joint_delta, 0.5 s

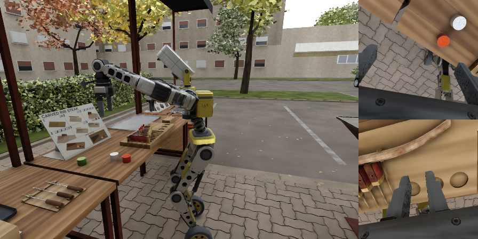R joints 87 73 -73 132 -82 101 79, 319 -269 180, 2 0 -100, -33 -94 -1, 22. L joints 120 58 -97 70 -81 113 -166, 465 419 322, 0 0 -100, 0 -100 0, 110. Torso joints 395. Base. Camera 152 1340 518, -4 -97 -26, -100 4 -1

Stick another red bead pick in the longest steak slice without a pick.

R479806505468506483165500 L500501500501500500501500 B500500500
